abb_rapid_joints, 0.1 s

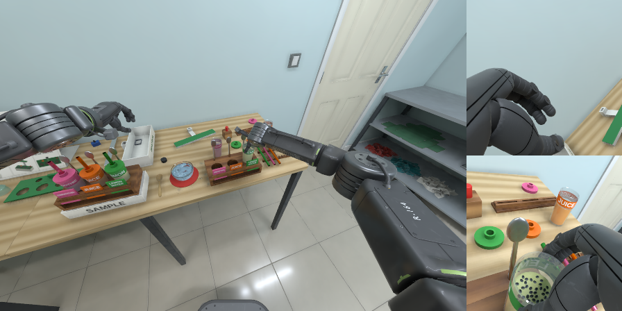R joints 78 21 -88 70 42 -62 99, 697 -71 131, 19 32 -93, 86 -50 1, 50, tips 13 7 105, 20 70 105, 5 70 106, -8 35 47, -18 35 43. L joints 122 81 -112 124 44 -50 63, 548 321 346, 52 -1 -86, -86 -1 -52, 20, tips 12 -23 105, 20 -56 105, 5 -56 105, -8 -34 56, -18 -33 50. Torso joints 777. Base. Head 0 43. Camera 137 2 602, 73 0 -68, 0 -100 0
T_ROB_R: MoveAbsJ [78.1,20.6,-88.0,69.9,41.8,-61.7,99.0], vmax, fine, tool0;
T_ROB_R: g_MoveTo 50.3;
T_ROB_R: Set_thumb [12.8,6.9,104.7];
T_ROB_R: Set_index [19.6,69.9,105.2];
T_ROB_R: Set_middle [5.0,69.7,105.5];
T_ROB_R: Set_ring [-8.5,35.4,47.1];
T_ROB_R: Set_little [-18.2,35.2,42.8];
T_ROB_L: MoveAbsJ [121.7,81.0,-111.6,124.5,43.6,-50.1,63.0], vmax, fine, tool0;
T_ROB_L: g_MoveTo 20.4;
T_ROB_L: Set_thumb [12.5,-22.7,104.8];
T_ROB_L: Set_index [19.9,-55.9,105.4];
T_ROB_L: Set_middle [5.1,-55.5,104.9];
T_ROB_L: Set_ring [-8.2,-34.1,55.5];
T_ROB_L: Set_little [-18.0,-33.1,49.9];
Set_torso [776.7];
Set_base [0.0,0.0,0.0];
Set_head [0.1,43.0];

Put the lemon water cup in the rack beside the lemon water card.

T_ROB_R: MoveAbsJ [76.3,20.1,-88.3,68.5,40.4,-60.0,99.5], vmax, fine, tool0;
T_ROB_R: g_MoveTo 35.7;
T_ROB_R: Set_thumb [13.5,20.9,103.7];
T_ROB_R: Set_index [19.0,63.3,104.7];
T_ROB_R: Set_middle [5.0,62.3,104.4];
T_ROB_R: Set_ring [-8.8,34.7,47.9];
T_ROB_R: Set_little [-17.9,35.2,42.6];
T_ROB_L: g_MoveTo 20.8;
T_ROB_L: Set_thumb [12.5,-22.8,104.8];
T_ROB_L: Set_index [20.1,-56.2,105.4];
T_ROB_L: Set_middle [5.1,-55.6,104.9];
T_ROB_L: Set_ring [-8.2,-34.3,55.8];
T_ROB_L: Set_little [-17.3,-32.3,49.1];
Set_base [0.2,0.2,0.0];
Set_head [0.2,43.0];
